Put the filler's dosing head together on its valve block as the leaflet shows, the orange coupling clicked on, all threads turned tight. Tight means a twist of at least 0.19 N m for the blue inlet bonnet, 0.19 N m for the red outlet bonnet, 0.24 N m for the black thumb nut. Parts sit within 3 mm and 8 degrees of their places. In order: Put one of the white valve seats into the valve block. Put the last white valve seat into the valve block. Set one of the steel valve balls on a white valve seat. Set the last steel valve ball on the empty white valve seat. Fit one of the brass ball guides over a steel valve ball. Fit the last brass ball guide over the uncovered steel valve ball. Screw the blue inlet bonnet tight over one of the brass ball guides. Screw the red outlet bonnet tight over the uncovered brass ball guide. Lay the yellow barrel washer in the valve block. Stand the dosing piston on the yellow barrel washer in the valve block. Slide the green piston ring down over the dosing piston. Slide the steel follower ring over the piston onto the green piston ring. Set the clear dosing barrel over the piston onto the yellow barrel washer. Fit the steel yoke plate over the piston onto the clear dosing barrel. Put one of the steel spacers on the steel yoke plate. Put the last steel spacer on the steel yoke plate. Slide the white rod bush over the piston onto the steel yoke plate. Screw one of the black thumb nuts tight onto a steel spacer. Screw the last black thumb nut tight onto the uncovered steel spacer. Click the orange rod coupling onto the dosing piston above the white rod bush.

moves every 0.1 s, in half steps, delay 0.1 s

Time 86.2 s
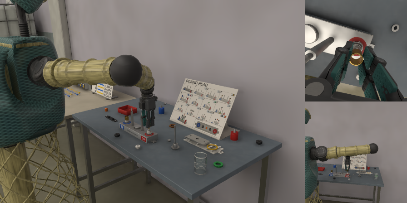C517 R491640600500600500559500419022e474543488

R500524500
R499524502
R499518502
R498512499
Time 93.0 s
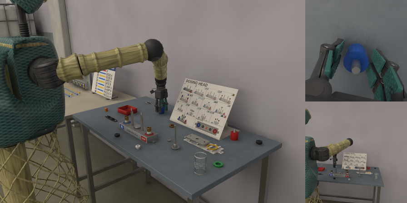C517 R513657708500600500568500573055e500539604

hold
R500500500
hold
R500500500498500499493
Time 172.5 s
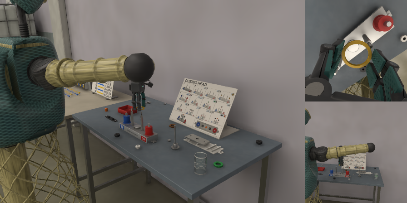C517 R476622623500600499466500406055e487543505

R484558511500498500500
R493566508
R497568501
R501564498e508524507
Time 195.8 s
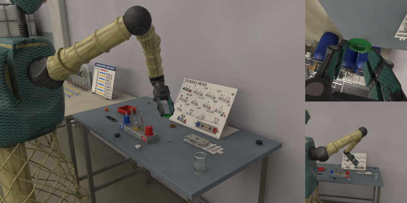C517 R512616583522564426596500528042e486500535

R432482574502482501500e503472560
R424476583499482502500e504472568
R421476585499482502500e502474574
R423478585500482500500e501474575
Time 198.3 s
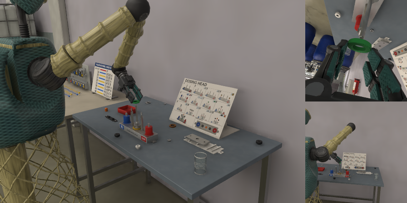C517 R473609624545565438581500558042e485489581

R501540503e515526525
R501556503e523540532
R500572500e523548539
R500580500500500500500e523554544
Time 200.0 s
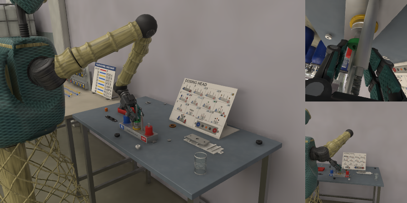C517 R473639624544564438581500558042e493509598

R500518500e505518503
R500508500e503510502
hold
hold
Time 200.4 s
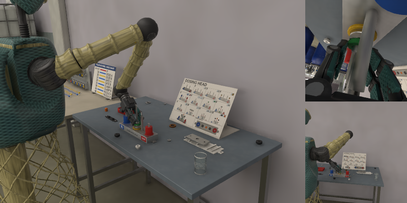C517 R473643624544564438581500558042e494513600

hold
R500500500500500500510
hold
hold
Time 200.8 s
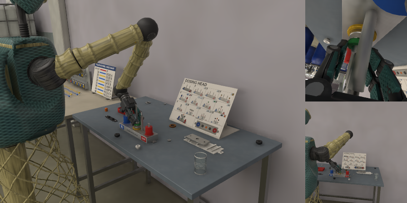C517 R473643624544564438581500558043e494513600

hold
hold
hold
R500486500
R500470500
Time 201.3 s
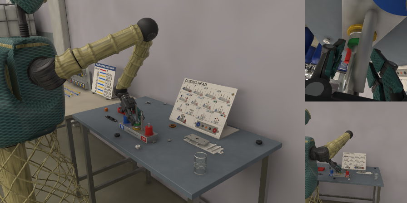C517 R473643624544564438581500558052e494512599

R497446501e489460472
R497422501e483446459
R497404501e476432451
R498398499e471428447
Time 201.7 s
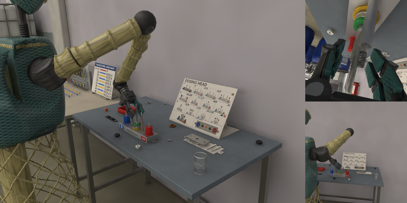C517 R473627624545565438581500558052e490501591

R498404503e471436452
R500418512e474448466
R503444530500498500500
R507466551502498501506
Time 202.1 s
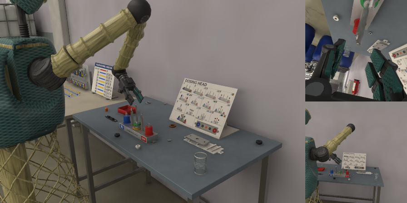C517 R473611626545565438581500559052e486491584

R512486577502496501500e493496547
R515500595501494503500e496510568
R514512604503494502500e497518578
R513520606503494502500e499526579
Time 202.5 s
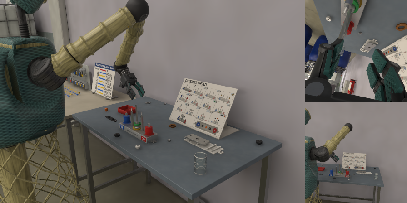C517 R476609646546567441579500562058e483490596

R514524604503492502500
R514528604503492502500
R514532604505492503500e494534576
R513532606505492503500e496540572
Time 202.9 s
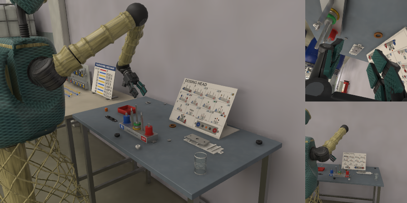C517 R478615668547569445576501565058e482497614

R515532603505492503500e493540570
R515532603506494501500e490542571
R513532603504494500500e488544570
R513532603503492502500e485544568
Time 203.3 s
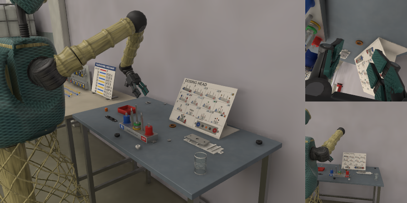C517 R481621691548571448573500568058e479506629

R514534604505492503500e483546567
R514532604505492503500e481548566
R513532603505492503500e479550567
R514532602506492501500e475550564
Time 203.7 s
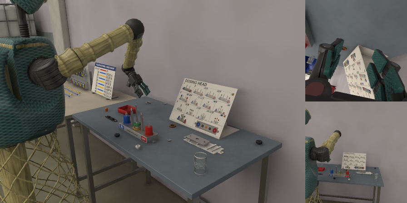C517 R483628713548574452570501572058e475516644

R514532604504492500500e472554565
R514532604503492502500e470560566
R514534604505492503500e466560564
R515536603506492501500e463562562
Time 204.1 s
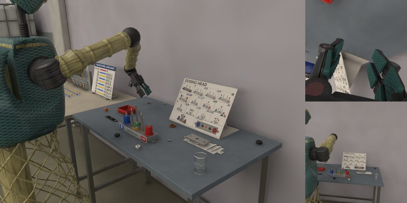C517 R486635735548576456566501575058e468529658

R514536602504492500500e457568563
R512538601503492502500e452576564
R514540597503492502500e448580560
R514538590504492500500
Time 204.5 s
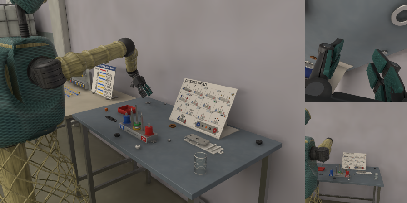C517 R488643757548578459563502578058e457545672

R509534573504492500500
R506530555504494500500
R506524532
R503520514
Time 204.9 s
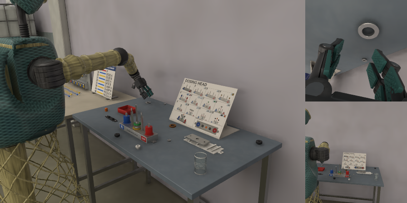C517 R490649769548579462561501579058e447558680

R502512504
hold
hold
hold
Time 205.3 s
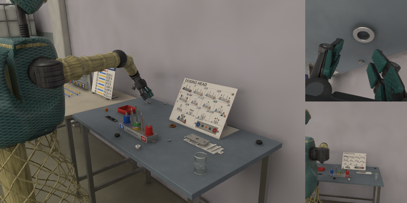C517 R490651770549579463560500580058e447560681

hold
hold
R501500498
hold
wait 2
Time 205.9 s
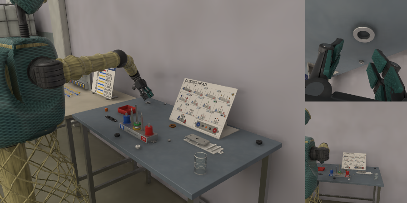C517 R490651769549579463560500580058e447559680

R501506503
R501514503
R501526505
R501534505
R501530503
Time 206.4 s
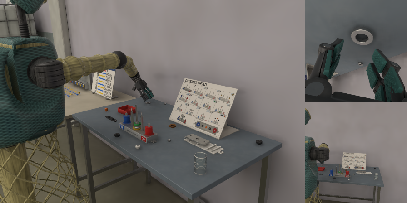C517 R490655770549579463560500580058e444565682

R500518500
R500508500
hold
hold
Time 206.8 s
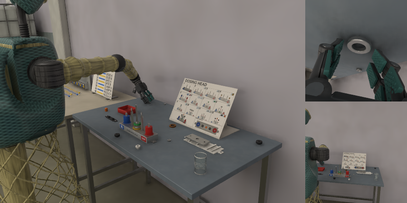C517 R491659770549579463560500580058e443567682

R498498499500500500482
hold
hold
R500500500
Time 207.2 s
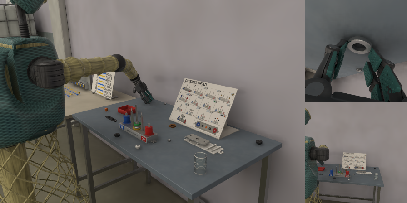C517 R491659770549579463560500580043e444567682

hold
R500500500500500500496
hold
hold
R500488500
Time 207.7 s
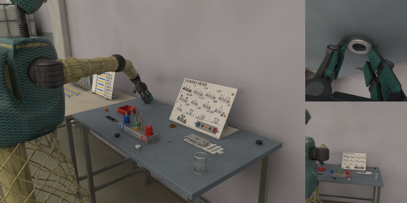C517 R491659770549579463560500580043e443567682

R498476499e511482493
R498466492e524470484
R497468477e533456480
R497468454500502500500e549434464
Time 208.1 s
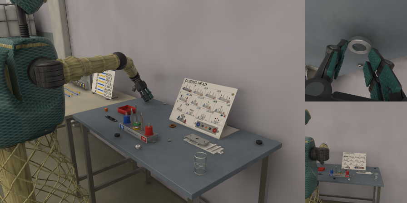C517 R490653768549579463560500580043e448560680

R492466432500504500500e563422449
R490460412499506502500
R487458401499508502500
R486458398499510502500
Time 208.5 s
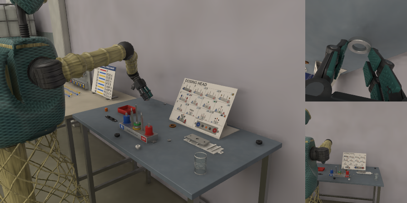C517 R489646754549579463562499579043e459546671

R486458398e554430430
R488460399496508502500e549436427
R487462397499508502500e544440426
R487464397499508502500e537440427
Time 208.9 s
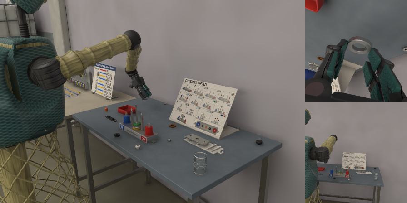C517 R486636729547579460566499575043e473526651

R486464396497508501500e533444426
R486466396497508501500e530448427
R486468396497508501500e529452424
R487468397497508501500e526454422
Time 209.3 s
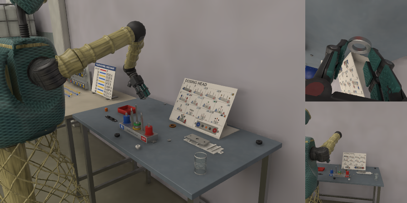C517 R483629707545579458569499572043e480514635

R487468397499508502500e522456420
R486468396499508502500e521460419
R486466396497508501500e517460417
R486468396497508501500e515462418
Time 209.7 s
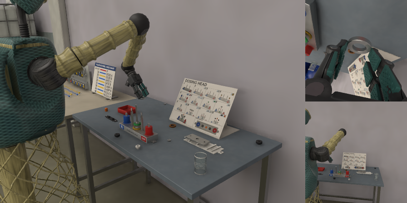C517 R481623688543579457572499569043e484507622

R486468396497508501500e512464414
R486468396499508502500e510466410
R486468396499508502500e506470408
R487468397497508501500e505472407
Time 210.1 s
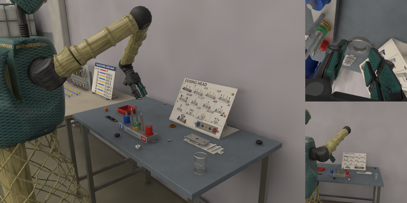C517 R479616665541579455575499566043e487499603

R487468397497508501500e502476403
R486470396497508501500e499478401
R486474396e497482400
R485480400498506499500e497490405
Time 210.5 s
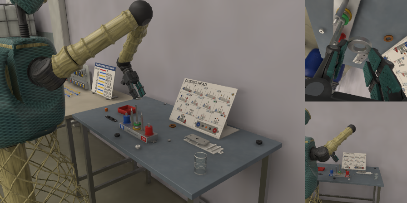C517 R476609640538579452578500562043e487492576

R486486410500508500500e495496411
R491494429499506502500e496500430
R494500448497504501500e498504450
R497508470
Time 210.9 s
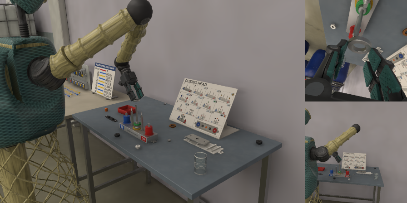C517 R474607624537579451580500559043e487492560

R498512487
R499510497
hold
hold
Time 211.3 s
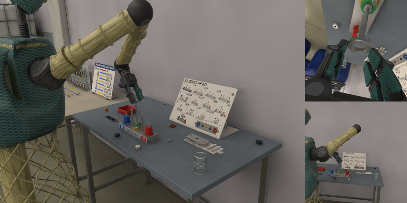C517 R474609622536579450581500559043e487493560

hold
hold
hold
R496498502
hold
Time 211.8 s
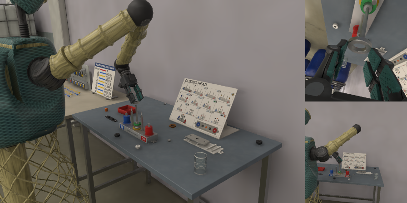C517 R474609622536579450581500559043e487493560

hold
hold
R502508501
R503520502
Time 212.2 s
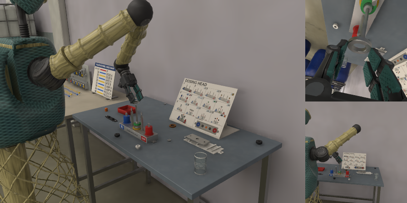C517 R474609623536579450581500559043e487493560

R502538504
R501556503e520532529
R499572502e526544534
R500580500e527548537
